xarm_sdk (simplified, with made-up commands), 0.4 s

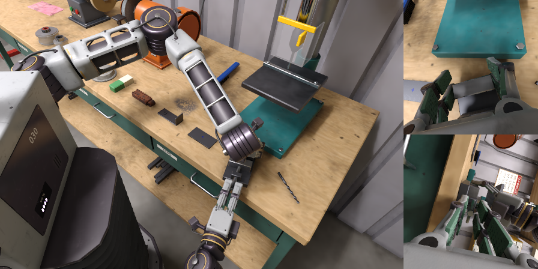R 548 37 35, 43 90 -1, 0 1 100, 21. L 617 184 50, 29 57 -77, 90 -44 1, 70. Camera 411 -343 698, 8 67 -74, 100 -9 2
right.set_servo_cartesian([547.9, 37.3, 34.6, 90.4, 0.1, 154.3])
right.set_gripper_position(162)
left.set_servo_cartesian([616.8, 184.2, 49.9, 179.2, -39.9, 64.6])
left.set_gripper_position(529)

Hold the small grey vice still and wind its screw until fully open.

right.set_servo_cartesian([545.3, 32.9, 34.7, 90.3, -0.3, 154.2])
right.set_gripper_position(182)
left.set_servo_cartesian([616.9, 184.2, 49.4, 179.8, -39.9, 64.2])
left.set_gripper_position(454)
